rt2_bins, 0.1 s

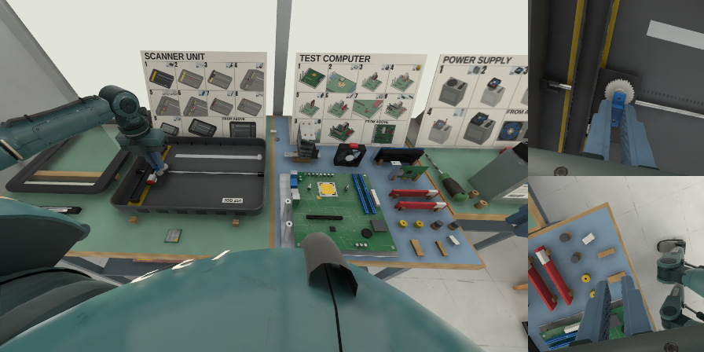R 358 -378 182, 0 0 -100, -100 -6 0, 13. L 434 445 49, 0 0 -100, 21 -98 0, 11. Base. Head 14 50. Camera 104 19 494, 62 15 -77, 24 -97 0

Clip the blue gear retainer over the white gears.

0 128 128 128 128 128 128 225 128 128 125 128 128 128 255 128 128 128 128 128
